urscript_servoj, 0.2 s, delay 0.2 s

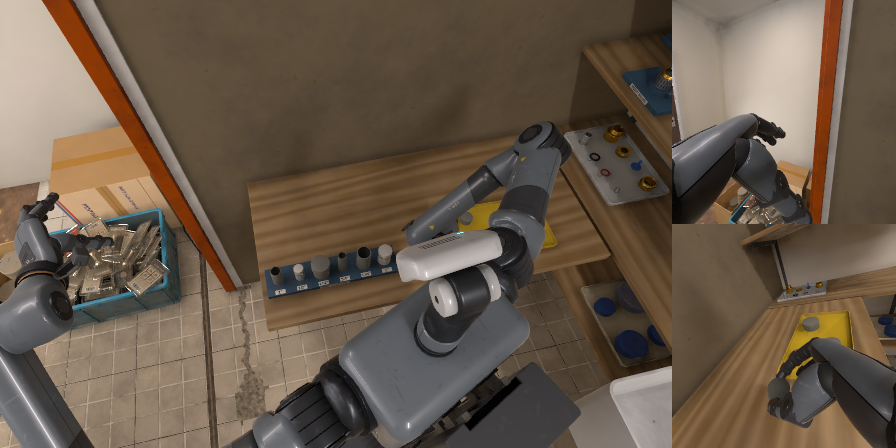R joints 67 83 -113 136 -159 96 40, 355 -379 114, 75 -18 -63, -35 -92 -15, 16, tips 19 24 124, 25 67 125, 6 45 62, -14 43 56. L joints 8 81 29 97 -88 57 -143, 566 372 571, 51 -53 -67, -86 -37 -36, 96, tips 17 13 122, 29 -106 123, 6 -107 125, -18 -107 121. Torso joints 746. Camera -19 228 1208, 42 -29 -86, -59 -80 -2
servoj([1.1614, 1.4407, -1.9675, 2.3678, -2.7705, 1.6806, 0.7024]) # right
rq_move(214) # right
set_thumb([0.019, 0.024, 0.124]) # right
set_index([0.025, 0.067, 0.125]) # right
set_middle([0.006, 0.045, 0.062]) # right
set_ring([-0.014, 0.043, 0.056]) # right
servoj([0.1328, 1.4169, 0.5129, 1.7009, -1.5387, 0.9869, -2.4915]) # left
rq_move(0) # left
set_thumb([0.017, 0.013, 0.122]) # left
set_index([0.029, -0.106, 0.123]) # left
set_middle([0.006, -0.107, 0.125]) # left
set_ring([-0.018, -0.107, 0.121]) # left
set_torso([0.746])

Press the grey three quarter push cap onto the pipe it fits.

servoj([1.3402, 1.2049, -2.0013, 2.3769, -2.6657, 1.7145, 0.6351]) # right
rq_move(255) # right
set_thumb([0.022, 0.044, 0.118]) # right
set_index([0.023, 0.045, 0.118]) # right
set_middle([0.006, 0.045, 0.063]) # right
set_ring([-0.014, 0.043, 0.057]) # right
servoj([0.1296, 1.4173, 0.5134, 1.6990, -1.5350, 0.9843, -2.4947]) # left
